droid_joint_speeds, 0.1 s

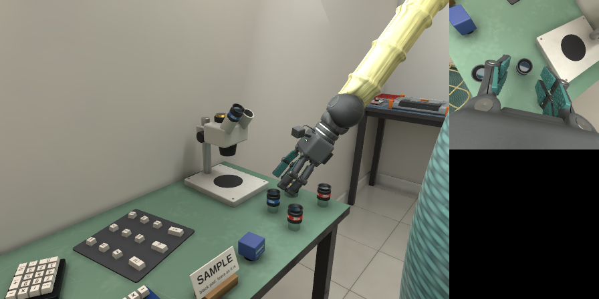R joints 144 30 19 139 22 9 94, 568 -93 95, 33 49 -81, 84 -54 1, 60. Torso joints 514. Camera 41 452 465, 78 -52 -35, -56 -83 -2

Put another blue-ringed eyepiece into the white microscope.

[-0.34, -0.04, 0.20, -0.11, -0.02, 0.20, 0.00, 0.46, 0.001]
